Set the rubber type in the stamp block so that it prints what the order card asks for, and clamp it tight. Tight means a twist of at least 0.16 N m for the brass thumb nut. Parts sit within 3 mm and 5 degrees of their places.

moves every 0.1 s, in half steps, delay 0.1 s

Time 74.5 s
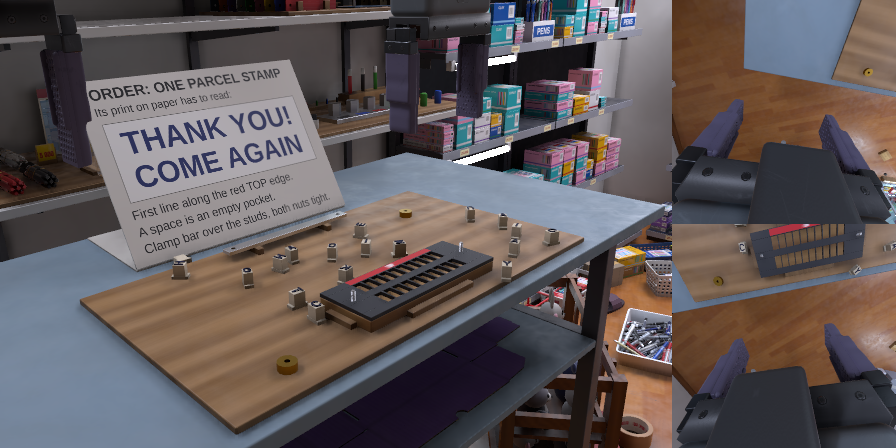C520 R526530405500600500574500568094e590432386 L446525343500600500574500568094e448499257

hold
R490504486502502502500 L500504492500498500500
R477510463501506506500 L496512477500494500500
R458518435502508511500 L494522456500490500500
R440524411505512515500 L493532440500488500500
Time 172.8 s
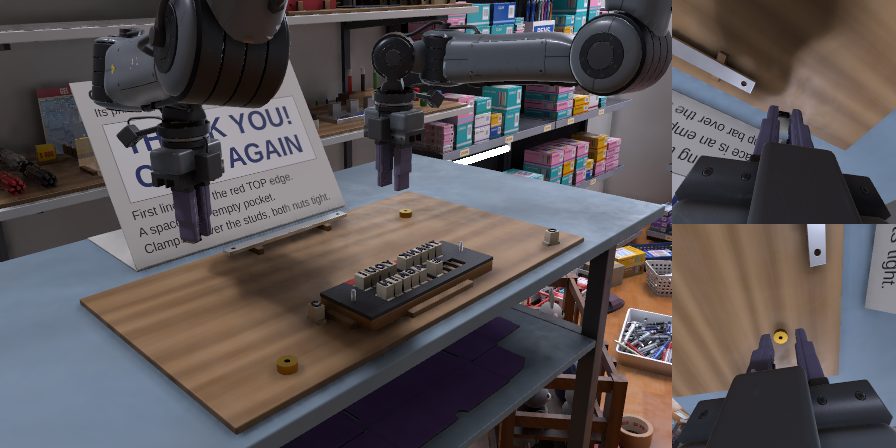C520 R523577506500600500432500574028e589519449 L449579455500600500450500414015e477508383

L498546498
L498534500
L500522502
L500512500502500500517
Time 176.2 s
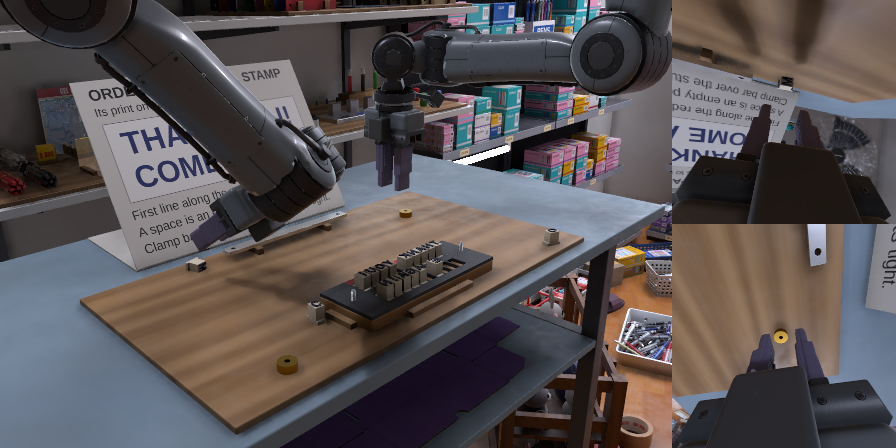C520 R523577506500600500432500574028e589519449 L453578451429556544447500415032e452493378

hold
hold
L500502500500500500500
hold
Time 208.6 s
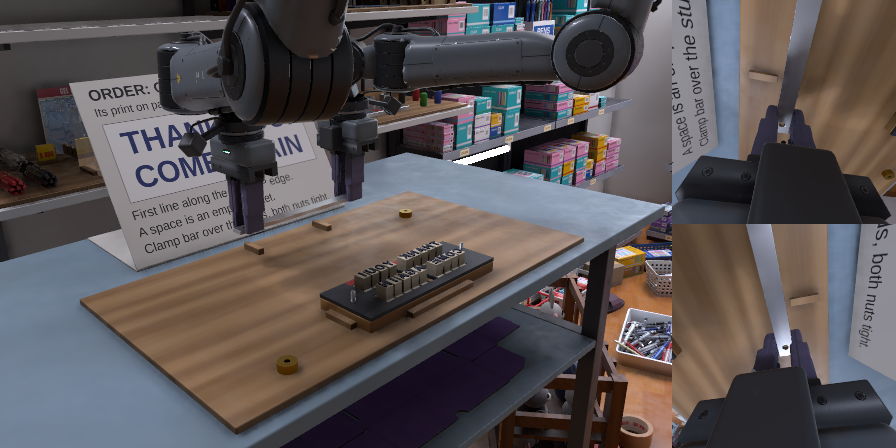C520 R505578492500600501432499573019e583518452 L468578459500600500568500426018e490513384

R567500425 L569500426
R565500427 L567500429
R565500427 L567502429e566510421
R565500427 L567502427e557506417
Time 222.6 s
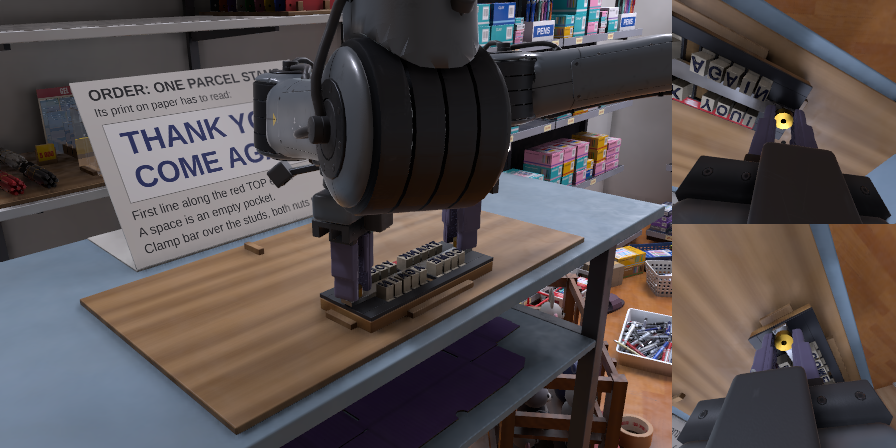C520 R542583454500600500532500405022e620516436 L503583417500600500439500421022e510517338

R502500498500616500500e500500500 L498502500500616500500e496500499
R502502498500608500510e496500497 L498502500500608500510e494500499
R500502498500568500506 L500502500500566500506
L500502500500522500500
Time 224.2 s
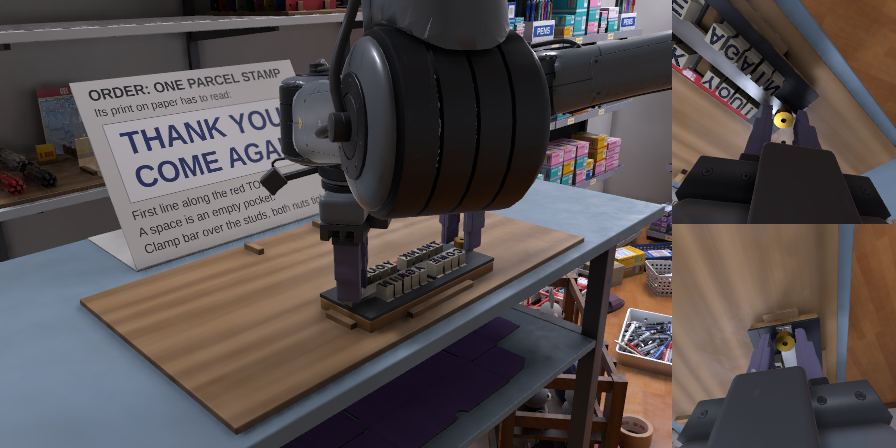C520 R543583454501600501575500434028e627514438 L503583418501600500487500401028e514516332

R498500500498384502500 L498500500500384502500
R500500498500384500500 L498500500500384500500
R502500500500384500500 L502500500500384500500
R500500502500384500500 L502500502500384500500
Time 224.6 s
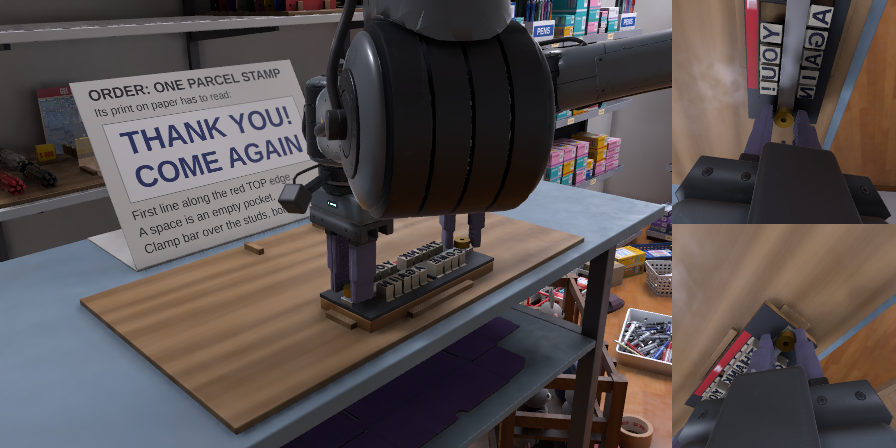C520 R543583453500600500598500518028e630513437 L503583417500600500570500428028e513515329

R498500498500384500500 L498500500500384500500
R498500500500384500500 L500500500500384500500
R500500500498384500500 L500500500500384500500
R500500500498384500500 L500500500500384500500
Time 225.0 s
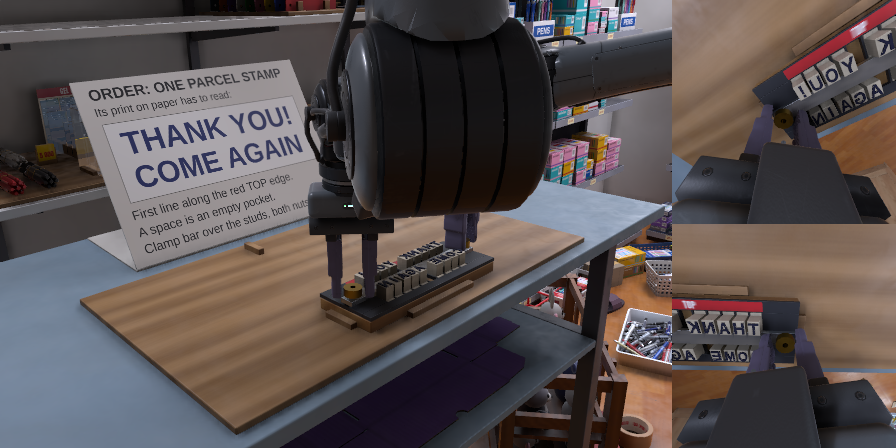C520 R542583454500600500547500588028e630513438 L503583418500600500599499510028e513515329

R500500498500384500500 L500500500498386500500
R500500500500386500500 L500500500498386500500
R500500502500386500500e476508508 L500500502500384502500e493508523
R498500500500384500500 L500500500500384502500
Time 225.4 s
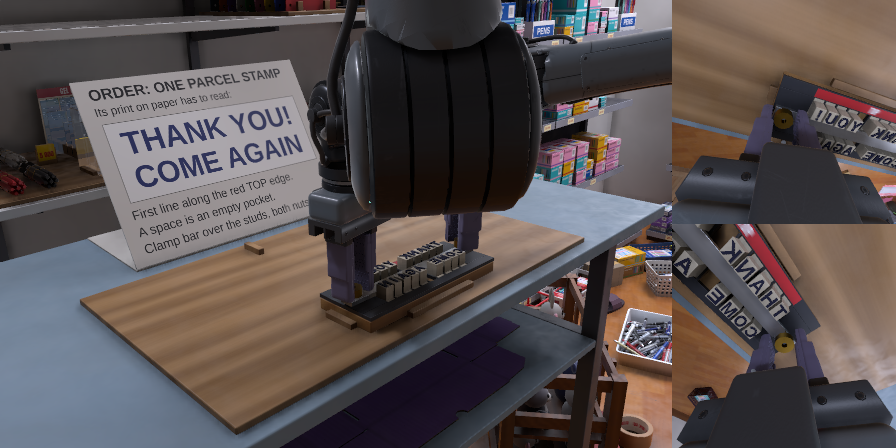C520 R543583454500600500461500592028e628514438 L503583417501600500554500584028e513515331

R500500502500384500500 L498500500500384500500
R500502500500384498500 L500500500500384500500
R500500498500384498500 L500500500498384500500
R500500502500384500500e486504499 L498500500498384500500e495504515
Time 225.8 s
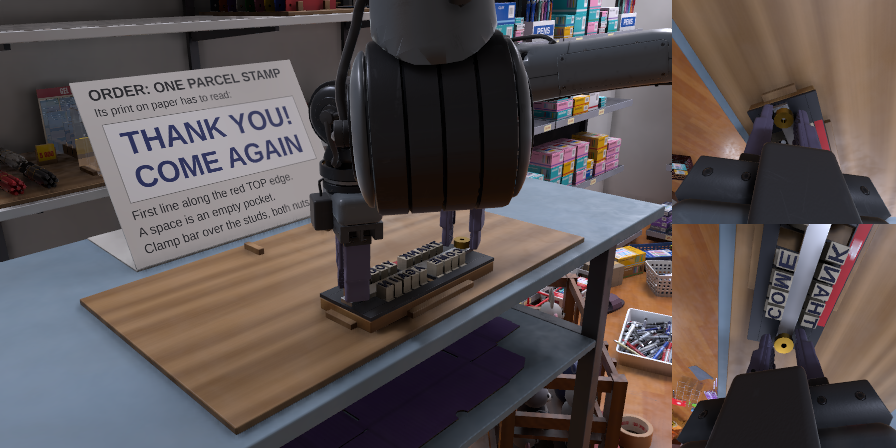C520 R543583453500600501404500526028e623516442 L503583417500600500468500595028e514517337

R500500500498384500500e498500491 L500500500500384500500e494500499
R503502494498384500500e499500494 L501502496498384500500e496500497
R498500498500384500500e500500500 L500500500500384500500e498500500
R497500504502384500500e500500502 L500500502500384500500e500500500
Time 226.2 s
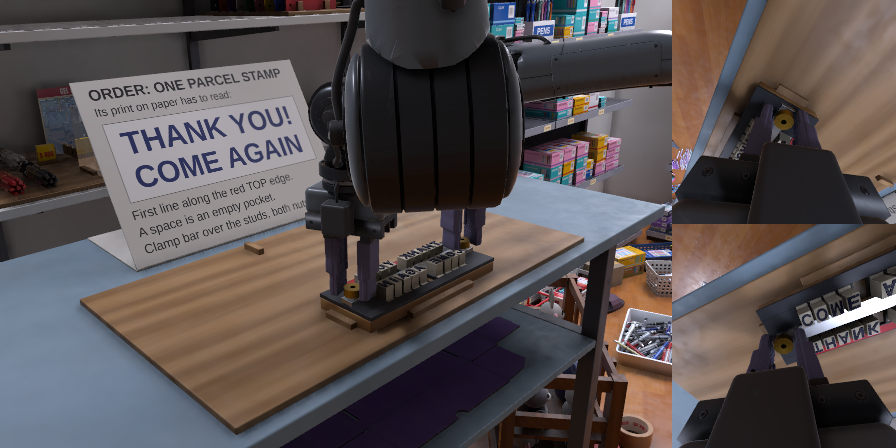C520 R543583453500600500419500441028e621516442 L503583417500600500406501534028e514517339

R500500500500384500500e500500500 L500500500500384500500e500500502
R500500498500390500472e502498498 L500500500500392500472e500500502
R500500500500432500500 L500500500500432500500
R500500502500478500500
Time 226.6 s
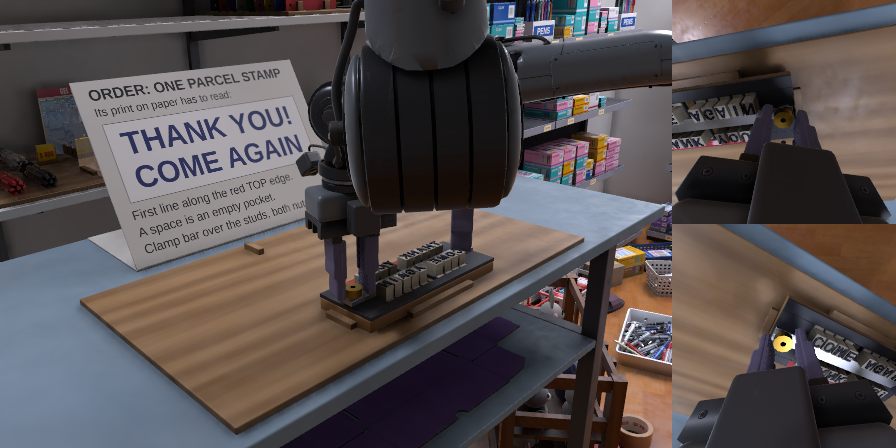C520 R543583453500600500488500401028e621516442 L503583418500600500411500455028e514517339

hold
R500500498500500500500
hold
hold
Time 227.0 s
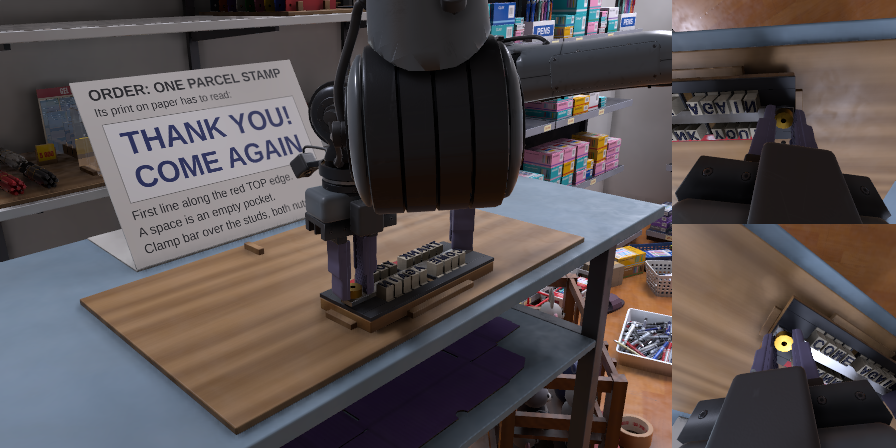C520 R542583454500600500492500400022e621516442 L503583418500600500412500452022e514518339

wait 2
R500500500500550500500 L500500500500548500500
R500500500500600500500 L500500500500598500500
R500500498500616500500 L500500500500616500500
R500500498500616500500 L500500500500618500500
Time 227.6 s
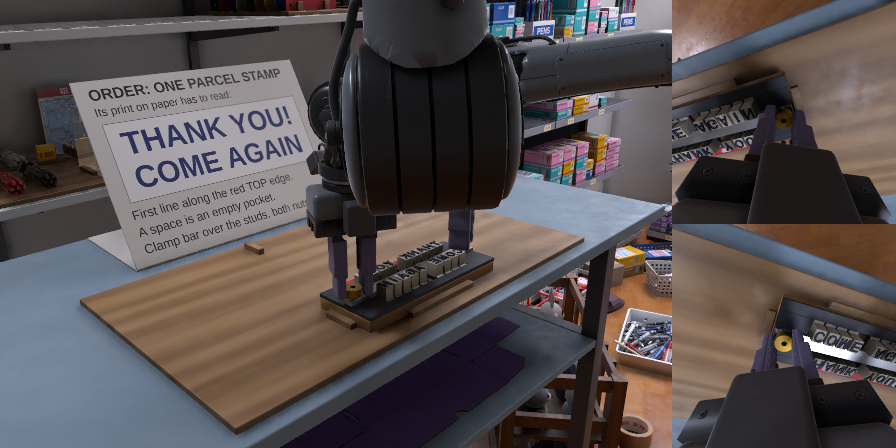C520 R542583454500600500456500410022e623516440 L503583418500600500401500486022e513517337

R500500498500618500500 L500500500502618500500
R498500498500618500500 L500500500502616500500
R498500498500618500500 L500500500500616500500
R498500498500618500500 L500500500500616500500
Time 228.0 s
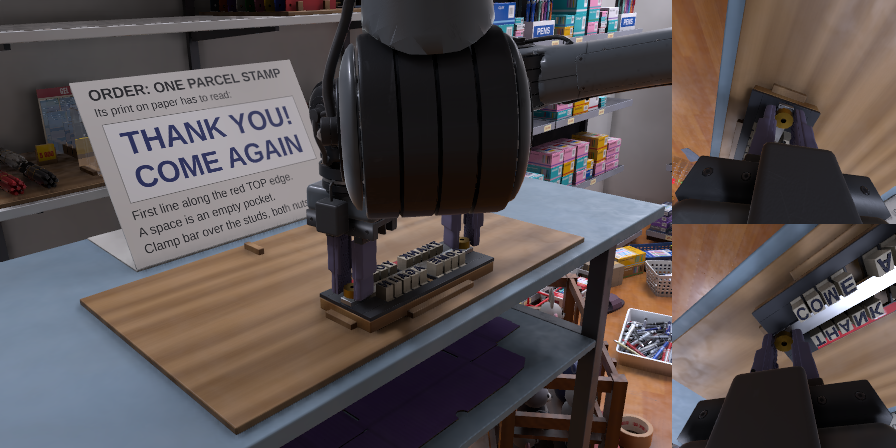C520 R543583454500600500402500478022e628514438 L503583418500600500428500569022e513516332

R496500497500618500500 L500500500500616500500
R496500497500618500500 L500500500500616500500
R496500497500618502500 L500500500500616500500
R496500497500618502500 L500500500500616500500
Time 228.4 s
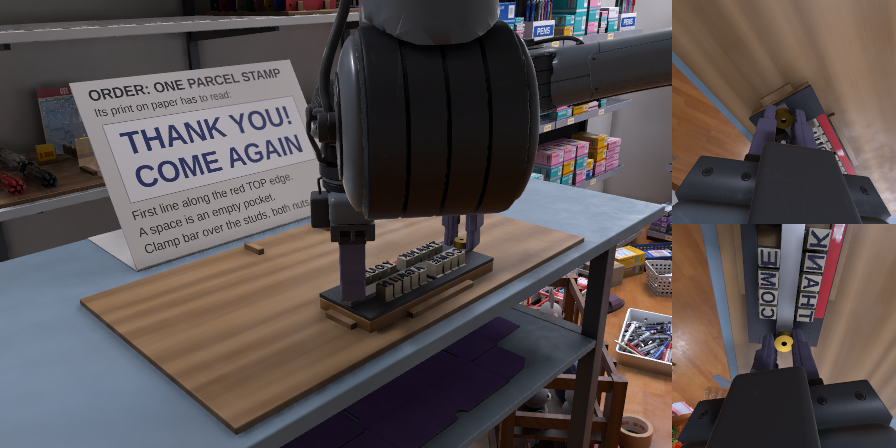C520 R543583454501600500422500563022e630513437 L503583418500600500510500600022e512515329

R496500497500618502500 L500500500500616498500
R496500497500618502500 L500500500500616498500
R496500497500618502500 L500500500500616500500
R496500499500618502500 L500500500500616500500
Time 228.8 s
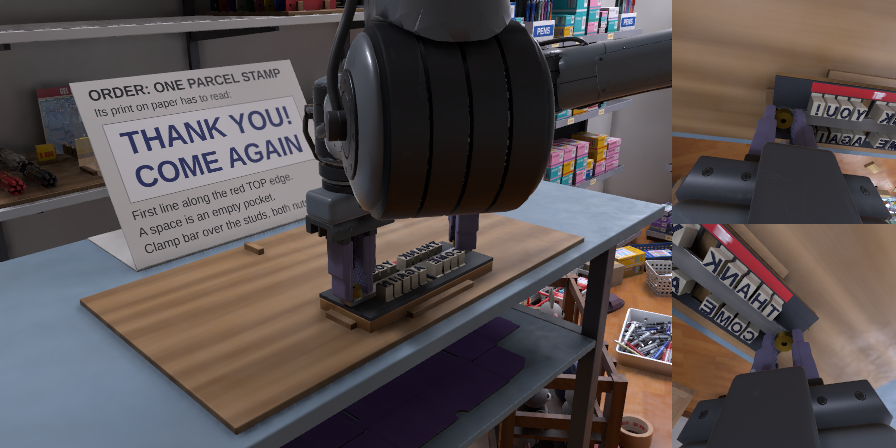C520 R543583454500600500500500600022e630513437 L503583417500600500584500555022e513515329

R496500499500618500500 L500500500500616500500
R496500499500618500500e476508497 L500502502500616500500
R498500500500618502500 L500502502500616500500e493506523
R498500500500618500500 L500502500500616500500
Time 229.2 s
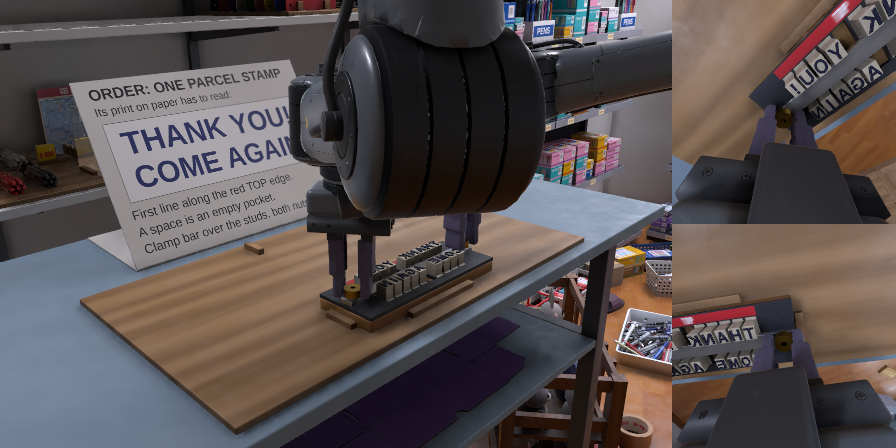C520 R543583454500600500579500562022e627514437 L503583417500600500595500469022e513515331

R498500500500618500500 L500502500500616500500
R498500500500618500500 L500502500500616500500
R500500500500618500500e476506489 L500502500500616500500
R500500500500618500500e488502489 L498502500500616500500e493504517
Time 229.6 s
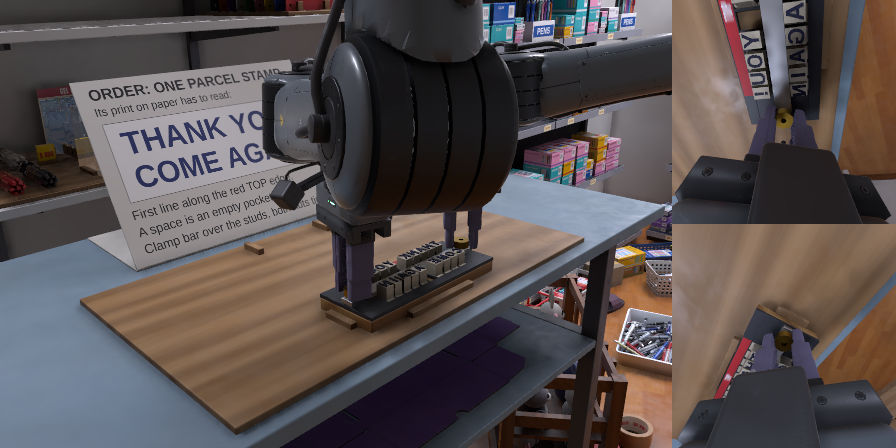C520 R543584453500600500597500477022e621516436 L503583417500600500535500406022e510517336

R500500500500618500500e495500493 L498502500500616500500e499502506
R500500500500618500500e501500496 L500502500500616500500e500500502
R500500500500616500500e500500498 L500502500500616500500e498500500
R502500498500616500500e500500498 L500502500500616500500e498500500
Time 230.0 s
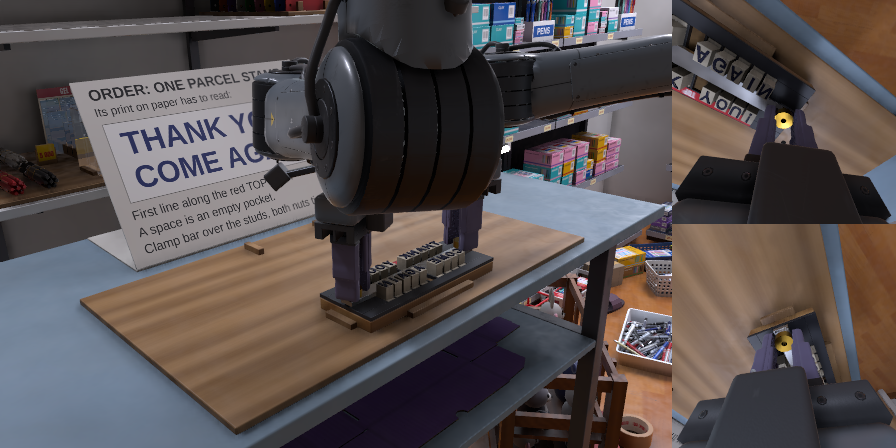C520 R542584454500600500542500409022e619516435 L503584418500600500448500415022e510517338

R502500498500616500500e502500500 L500502500500616500500e498500500
R500500498500608500510e500500500 L500502500500608500510e496500499
R500500498500566500507 L500502500500566500506
R500500498500524500500 L500502500500522500500
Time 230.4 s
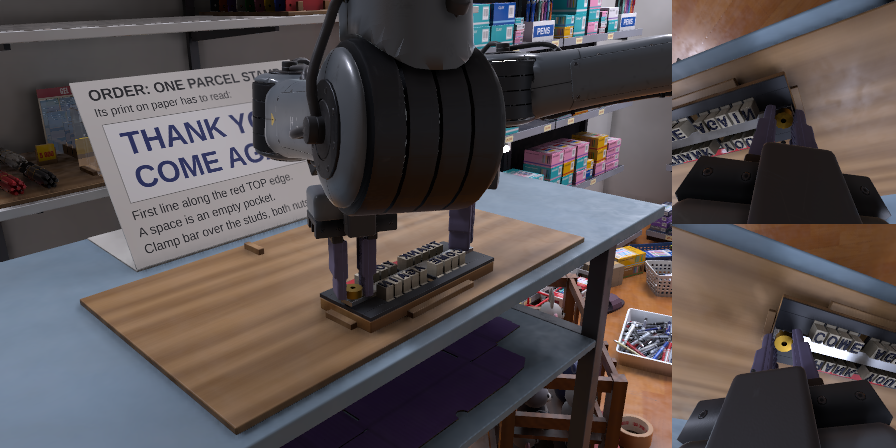C520 R543584454500600500458500409022e619516434 L503584418500600500401500485022e510517338

hold
hold
hold
R500500502500490500500 L500498500500492500500
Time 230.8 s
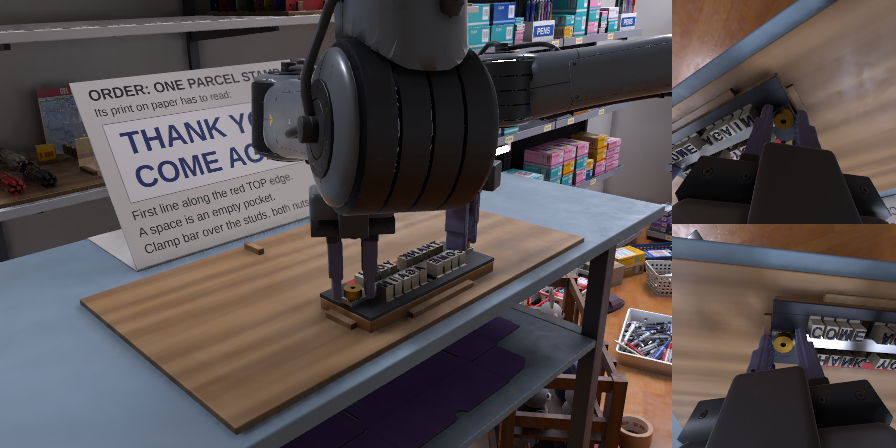C520 R543584453500600500448500414029e619516434 L503584417500600500400500495028e509518339

R500500502500450500500 L500498500500450500500
R500500500500406500500 L500500500500404500500
R500500500500386500500 L500500500500386500500
R500500500500384500500 L500500500500384500500
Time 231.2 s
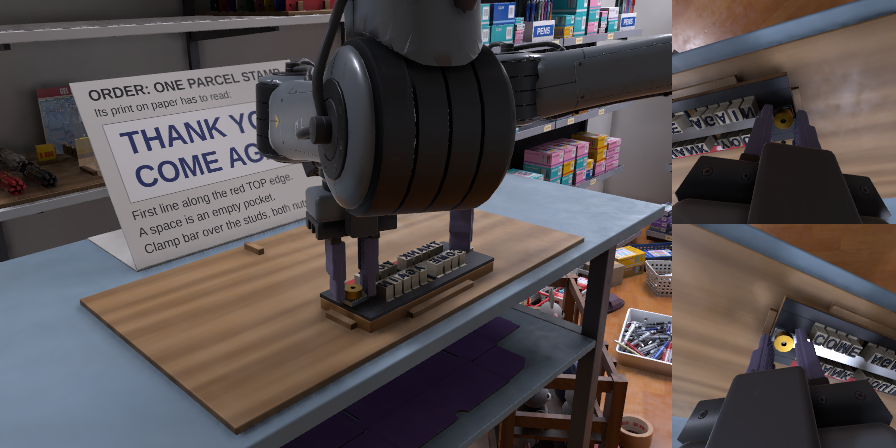C520 R543584454500600500484500401029e622516436 L503584417500600500409500458028e511517336

R500500500500384500500 L500500500500384500500
R500498500500384500500 L500500500500384502500
R500498500500384502500 L500500500500386502500
R500500500498384502500 L500500500502384500500
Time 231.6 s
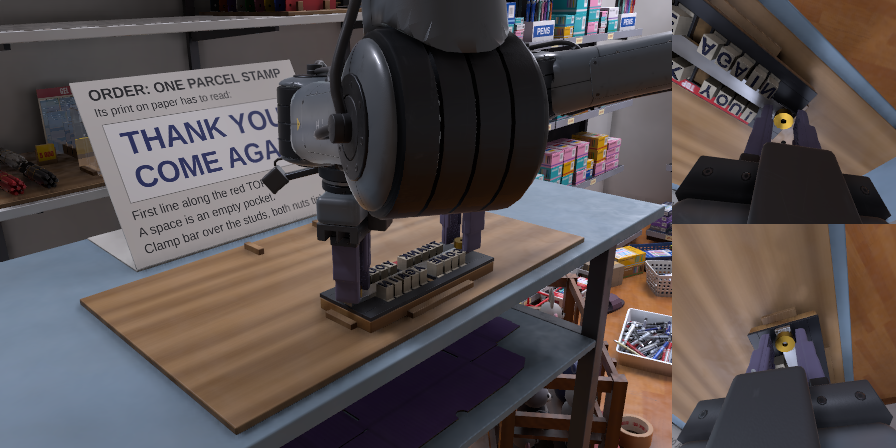C520 R543584453501600500567500426029e627514438 L503584418500600499476500403028e513516332

R500500498498384500500 L500500500502384500500
R498500500500384500500 L498500500500384500500
R500500502500384500500 L498498502500384500500
R500500500500386500500 L500498500500384500500
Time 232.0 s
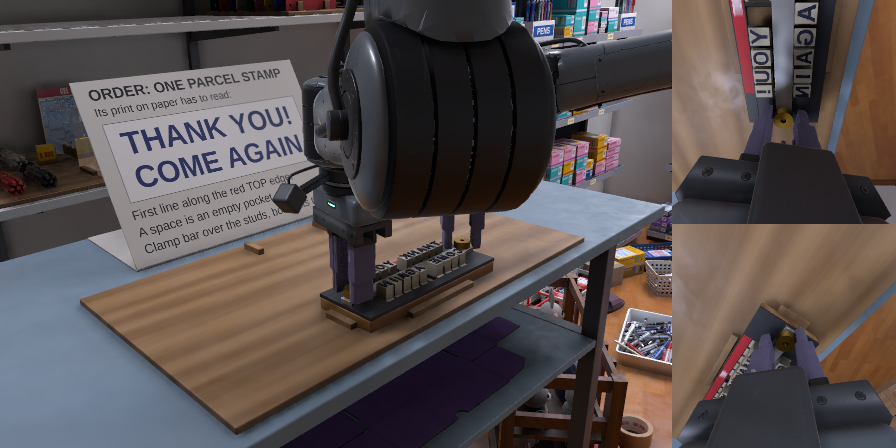C520 R542584453500600500600500507029e630513437 L503584417500600500561500421028e514515329

R500500498500386500500 L502500498498384500500
R500500500500384500500 L500500500498384500500
R500500500498384500500 L500500502500386502500
R498500500498384500500 L500500500500386502500
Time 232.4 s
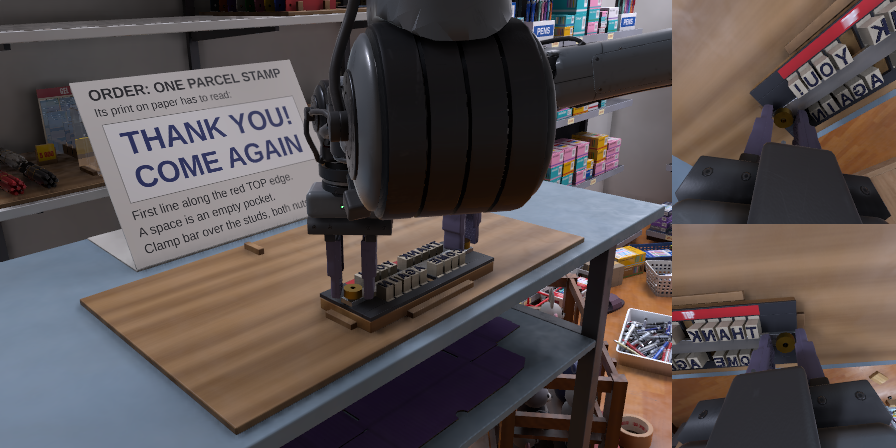C520 R543584454500600501557499582029e630513438 L503584417501600500600499499028e514515329

R498500498500384500500 L498500500500384500500
R500500500500384500500e482508509 L500500500500382500500
R502500502500384500500 L502500502500384500500
R500500502500384500500 L498500502500384500500e503508529
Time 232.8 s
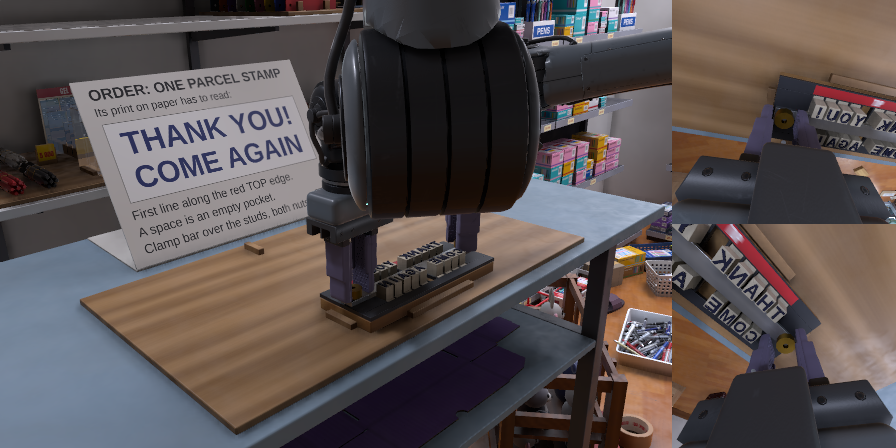C520 R543584453500600500471500596029e628514439 L503584417500600500563500578028e513515331

R500500500498384500500 L500500500500384500500
R500500500498384498500 L502500500498384500500
R498500498500384498500 L498502498498384500500
R498500500500386500500e491502515 L498502500500386500500e504502513
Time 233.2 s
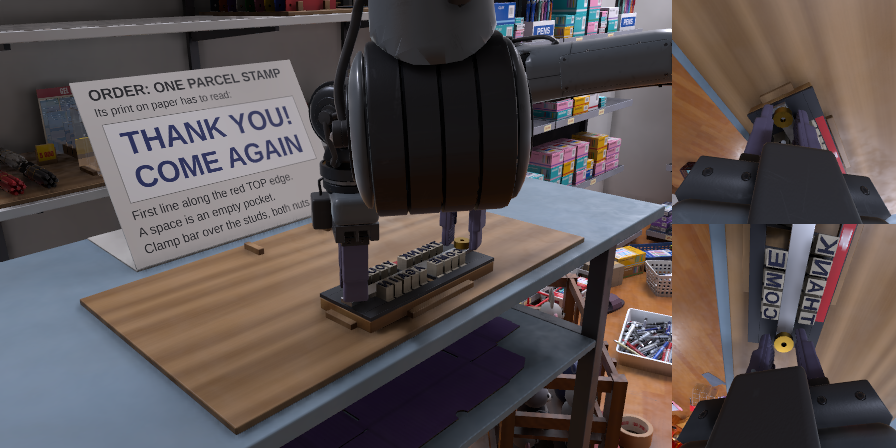C520 R543583454500600500407500537029e622516441 L503583418500600500479500598028e514517337

R502500500500384500500e502500502 L502500500500384500500e496500501
R503502496500384500500e500500498 L501500496498384500500e494500501
R498500500500384500500e500500498 L498500500500384500500e496500499
R500500502500384500500e498500500 L498500502500384502500e498498498
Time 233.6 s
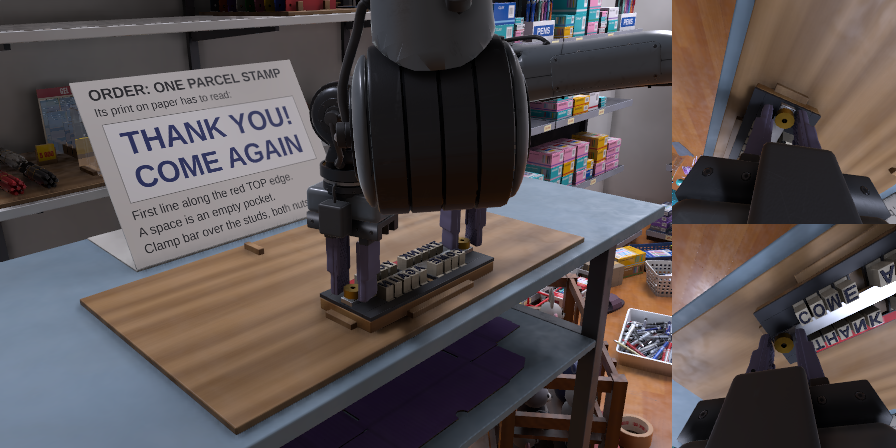C520 R543584453500600500413500451029e621516443 L503584417501600500410500545028e514518339

R502500500500384500500e500498500 L500500500500382500500e500498500
R500500500500390500472e502498498 L500500500500390500472e502500502
R500500500500432500500 L502500500500434500500
R500500500500478500500 L500500500500478500500
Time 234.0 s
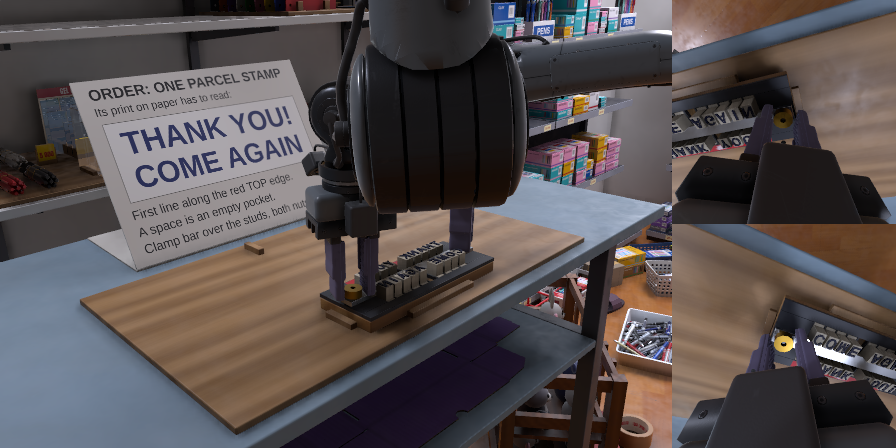C520 R543584454500600500482500402029e621516442 L503584418500600500408500460028e514517339

hold
hold
hold
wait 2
R498500500500550500500 L500500500500550500500
